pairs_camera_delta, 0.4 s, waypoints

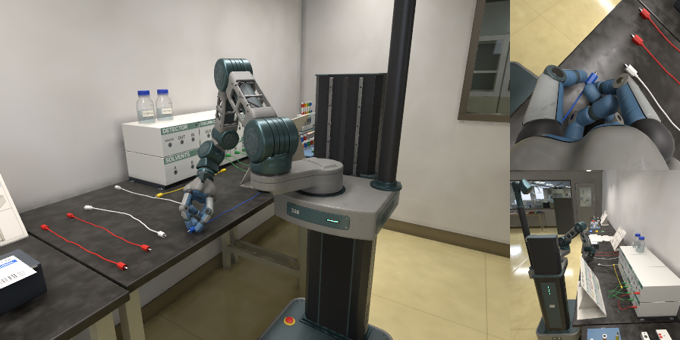R -195 174 977, -18 88 -44, -81 12 57, 0, tips 0 -31 158, 5 0 151, 0 -13 138, 23 0 98. Base. Camera 1250, -2 -96 -29

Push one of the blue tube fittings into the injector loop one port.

position x=+0 y=+0 z=+0 rotation rx=+0.1 ry=+0.0 rz=+0.0 thumb thumb_x=+0 thumb_y=+23 thumb_z=-3 index index_x=-14 index_y=+0 index_z=-11 middle middle_x=+0 middle_y=+7 middle_z=+6 ring ring_x=+0 ring_y=+0 ring_z=+0 | base forward=+0 left=+0 turn_left=+0.0
